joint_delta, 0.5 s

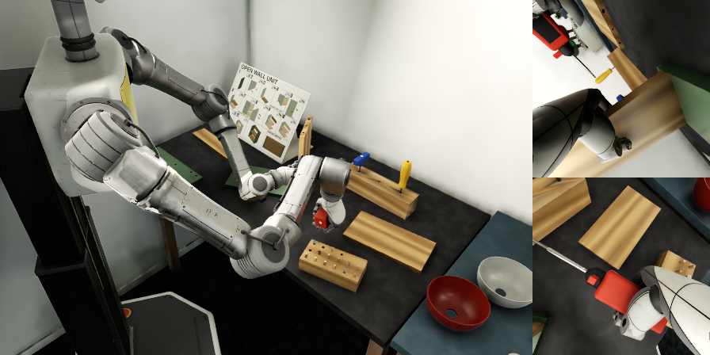R joints 41 21 -48 85 48 -89 105, 620 -42 837, -36 57 -74, 51 -54 -67, 0, tips 17 39 130, 24 57 131, 5 49 130, -11 57 129. L joints 46 28 -99 78 -35 -94 39, 658 190 878, 58 82 0, -82 58 0, 10, tips 15 -31 134, 25 -56 136, 5 -57 135, -11 -57 132. Torso joints 823. Base. Camera 204 -923 1736, 21 76 -61, 96 -27 0

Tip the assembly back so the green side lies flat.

R500500500502498500501500t498521493i497487496m500499500r500499500 L499501501502500500499502t500501500i500499500m500498500r500499500 B500500500
